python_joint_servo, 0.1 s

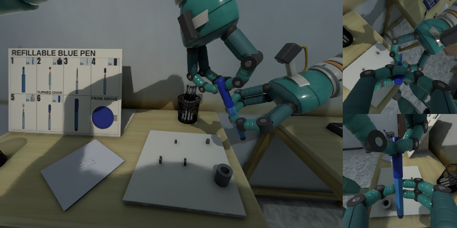R joints 111 61 -137 107 -141 -33 -55, 424 -87 155, 2 85 -53, 100 -2 0, 8, tips 0 -14 130, 12 11 129, -12 11 130. L joints 79 33 -53 101 83 -81 123, 424 -67 215, -3 -44 -90, -71 -62 33, 0, tips 0 11 130, 12 4 128, -12 -14 130. Torso joints 472. Base. Head 6 32. Camera 197 9 296, 85 9 -52, 10 -99 0
right.servo_j([1.942, 1.061, -2.397, 1.869, -2.454, -0.571, -0.958])
right.gripper.move(0.008)
right.move_thumb(0.000, -0.014, 0.130)
right.move_index(0.012, 0.011, 0.129)
right.move_middle(-0.012, 0.011, 0.130)
left.servo_j([1.375, 0.570, -0.919, 1.761, 1.449, -1.413, 2.144])
left.gripper.move(0.000)
left.move_thumb(0.000, 0.011, 0.130)
left.move_index(0.012, 0.004, 0.128)
left.move_middle(-0.012, -0.014, 0.130)
torso.move(0.472)
base.move(0.000, 0.000, 0.000)
head.move(0.101, 0.550)

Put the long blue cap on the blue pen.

right.servo_j([1.951, 1.060, -2.395, 1.876, -2.453, -0.569, -0.956])
right.gripper.move(0.000)
right.move_thumb(0.000, -0.003, 0.123)
right.move_index(0.012, 0.000, 0.123)
right.move_middle(-0.012, 0.001, 0.125)
left.servo_j([1.373, 0.568, -0.920, 1.761, 1.449, -1.410, 2.143])
left.move_thumb(0.000, 0.000, 0.124)
left.move_index(0.012, 0.007, 0.125)
left.move_middle(-0.012, 0.003, 0.120)
